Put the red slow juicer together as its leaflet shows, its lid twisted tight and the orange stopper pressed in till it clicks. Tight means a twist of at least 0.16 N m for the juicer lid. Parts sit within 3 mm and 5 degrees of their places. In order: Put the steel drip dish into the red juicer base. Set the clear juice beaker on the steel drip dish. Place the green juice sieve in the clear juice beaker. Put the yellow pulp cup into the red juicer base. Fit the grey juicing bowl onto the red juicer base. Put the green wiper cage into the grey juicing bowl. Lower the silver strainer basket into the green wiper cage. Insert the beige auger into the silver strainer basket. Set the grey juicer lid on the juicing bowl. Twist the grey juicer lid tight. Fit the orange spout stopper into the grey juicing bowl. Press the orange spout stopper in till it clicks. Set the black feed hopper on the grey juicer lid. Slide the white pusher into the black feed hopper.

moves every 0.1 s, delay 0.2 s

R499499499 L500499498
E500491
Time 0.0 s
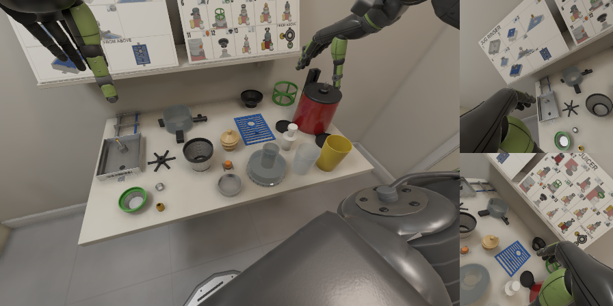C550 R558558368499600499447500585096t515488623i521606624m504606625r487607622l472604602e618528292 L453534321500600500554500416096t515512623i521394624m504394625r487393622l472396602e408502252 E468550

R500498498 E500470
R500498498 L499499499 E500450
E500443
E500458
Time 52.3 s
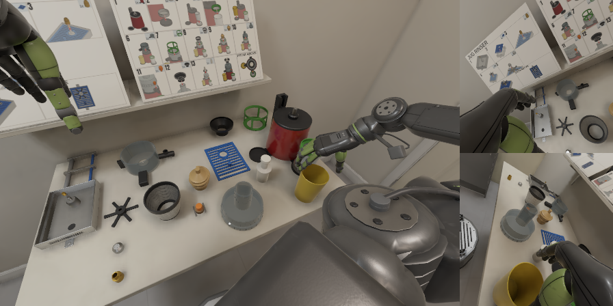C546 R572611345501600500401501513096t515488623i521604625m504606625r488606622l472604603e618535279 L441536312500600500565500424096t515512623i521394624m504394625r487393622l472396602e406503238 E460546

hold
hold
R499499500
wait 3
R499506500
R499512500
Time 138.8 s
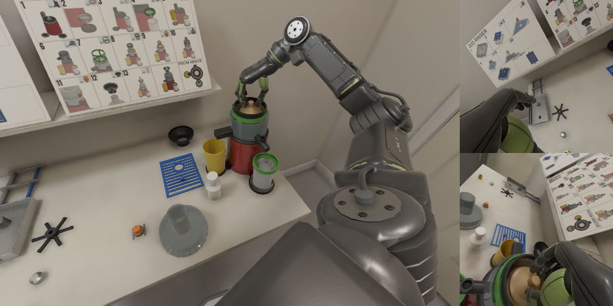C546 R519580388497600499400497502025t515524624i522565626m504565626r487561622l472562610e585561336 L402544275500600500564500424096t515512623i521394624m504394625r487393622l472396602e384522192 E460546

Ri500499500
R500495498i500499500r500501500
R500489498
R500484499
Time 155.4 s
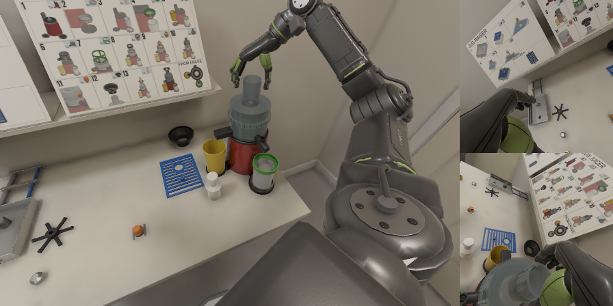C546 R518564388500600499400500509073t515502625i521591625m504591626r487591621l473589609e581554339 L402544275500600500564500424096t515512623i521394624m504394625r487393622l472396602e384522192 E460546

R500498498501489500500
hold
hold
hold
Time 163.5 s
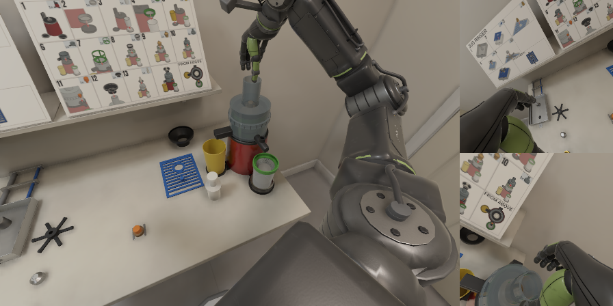C546 R514555388499600499473500596061t515509624i521585626m504585626r487584622l473585610e579551341 L402544275500600500564500424096t515512623i521394624m504394625r487393622l472396602e384522192 E460546

R459515478501492500500t500507499i500497499m500498499r500497500l500498500
R460520474501492501500t500503500i500496500m500497500
R462524472501493501500e487507505
R465527471501494500500t500504500i500497500m500498500
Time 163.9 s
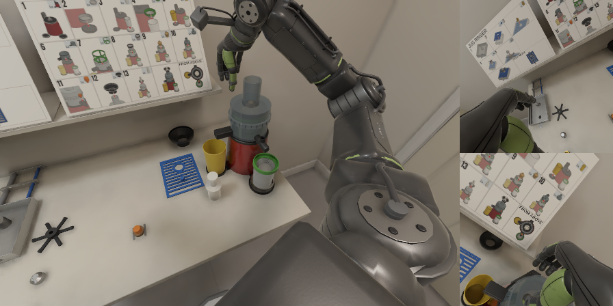C546 R500559382499600501463499593048t515516624i521579625m504579625r487577622l473579609e572553344 L402544275500600500564500424096t515512623i521394624m504394625r487393622l472396602e385522192 E460546

R468529470501494500500t500499500i500499500
R469531469500494501500t500499500m500499500
R470531468500495501500t500498500
R471532468501495500500
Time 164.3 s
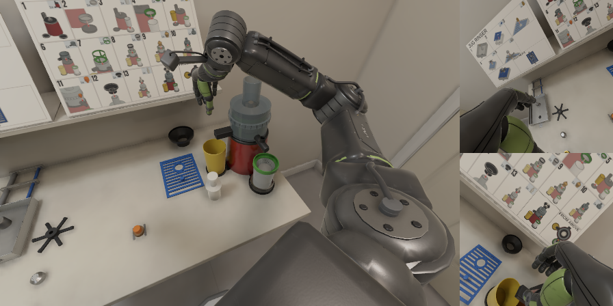C546 R482573367498600502453497588039t515520624i521574625m504575625r487575622l473577609e565557346 L402544274500600500564500424096t515512623i521394624m504394625r487393622l472396602e385522192 E460546

R471532469501495500500
R471532469500495500500
R471533468500495501500
R472532469500495501500
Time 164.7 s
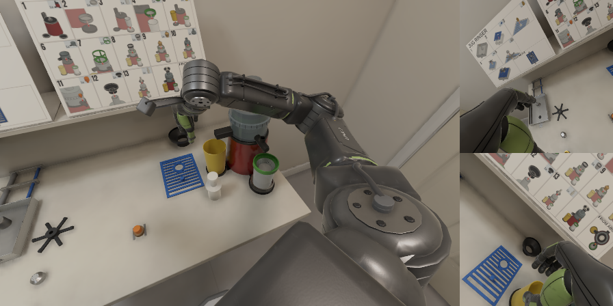C546 R469588354498600503447496585040t515519624i521574625m504574625r487575622l473577609e556564348 L402544275500600500564500424096t515512623i521394624m504394625r487393622l472396602e385522192 E460546

R472532469501495500500e472517498
R472532469501495500500
R472532469500495501500
R472533469500495501500
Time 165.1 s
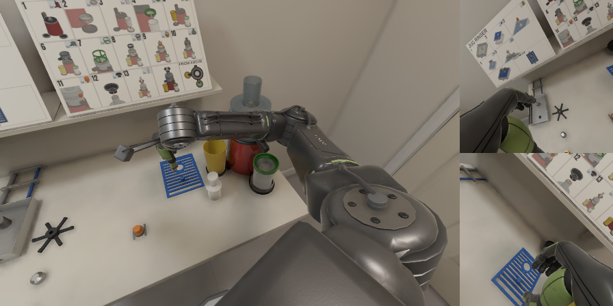C546 R457603340498600504440496580040t515519624i521574625m504574625r487575622l473577609e544573347 L402544274500600500564500424096t515512623i521394624m504394625r487393622l472396602e385522192 E460546

R472533469501495501500
R472532469500496501500
R473532469500496500500e471517486
R473532470501495500500e472515485
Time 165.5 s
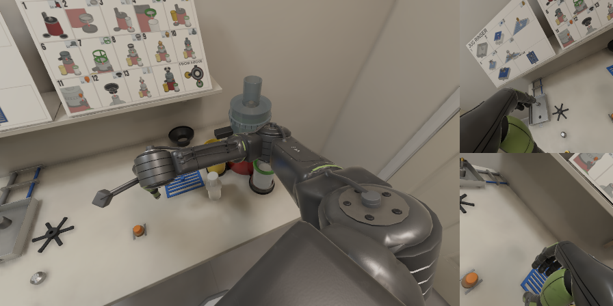C546 R444618326497600504434495575040t515519624i521574625m504574625r487575622l473577609e531582343 L403544274500600500564500424096t515512623i521394624m504394625r487393622l472396602e385522192 E460546

R477526474501496501500e477514485
R482522479500497501500
R487516485500498501500
R492510490500498501500
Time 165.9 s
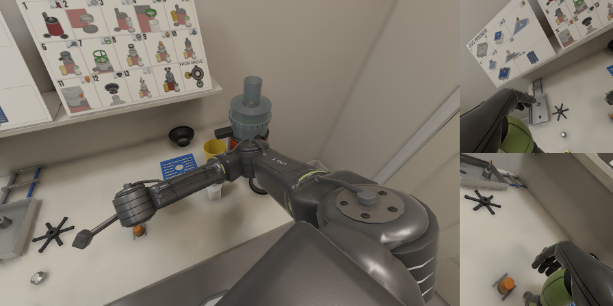C546 R433631313496600504430495571040t515519624i521574625m504574625r487575622l473577609e519590336 L403544274500600500564500424096t515512623i521394624m504394625r487393622l472396602e385522193 E460546

R497505494
hold
hold
R501498501
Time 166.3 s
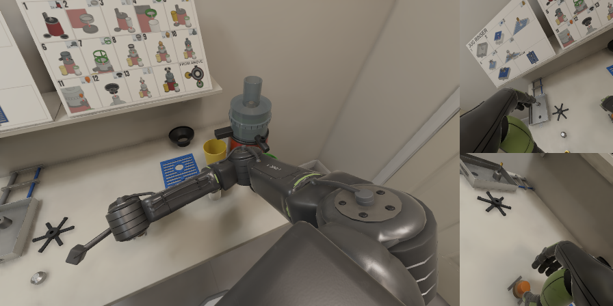C546 R430635310496600504428494569040t515519624i521574625m504574625r487575622l473577609e515593333 L403544275500600500564500424096t515512623i521394624m504394625r487393622l472396602e385522193 E460546

hold
hold
R502499501
R502499502
hold
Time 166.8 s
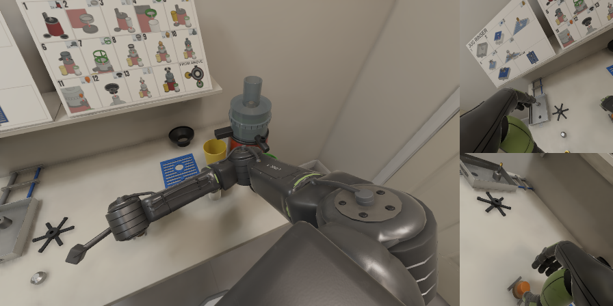C546 R429635310495600504428494569040t515519624i521574625m504574625r487575622l473577609e515593333 L403544275500600500564500424096t515512623i521394624m504394625r487393622l472396602e385522193 E460546

hold
R502500500
R502506499
R503512498
R503515498
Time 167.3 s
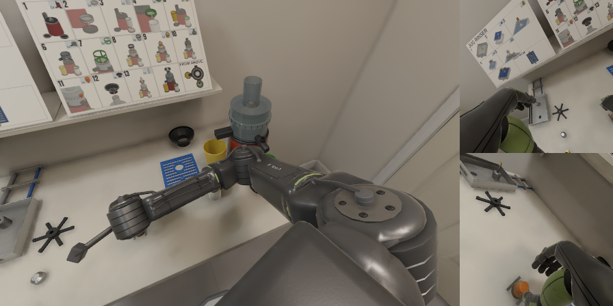C546 R430635310495600504428494569040t515519624i521574625m504574625r487575622l473577609e515593333 L403544275500600500564500424096t515512623i521394624m504394625r487393622l472396602e385522193 E460546

R502516499
R502513500
R501509500
R501504500
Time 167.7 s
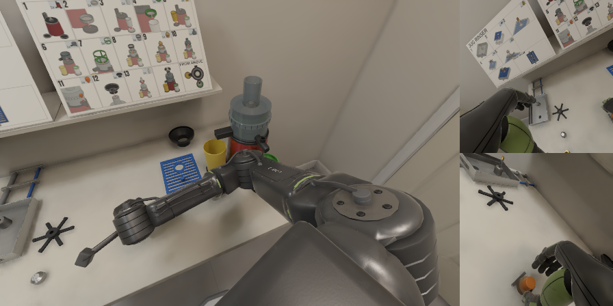C546 R430642310496600504428494570040t515519624i521574625m504574625r487575622l473577609e517596332 L403544274500600500564500424096t515512623i521394624m504394625r487393622l472396602e385522193 E460546

R501500499500500500500
hold
hold
Rt501506500i500493500m500493500r500508500l500505500
